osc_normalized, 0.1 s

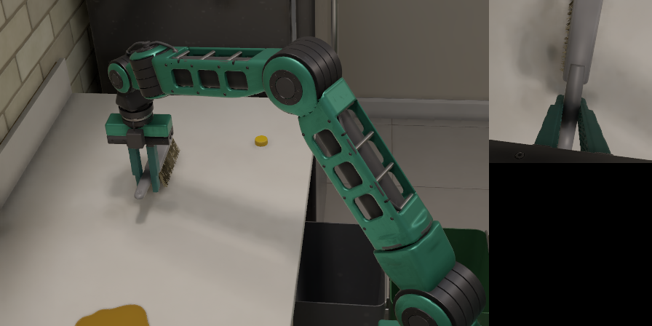R 851 -375 56, 0 1 -100, -100 -1 0, 22. Camera 395 964 1083, 15 -80 -58, -99 -14 -6

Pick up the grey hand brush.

[-0.085, -0.085, 0.027, 0.000, 0.000, 0.000, 1.00]
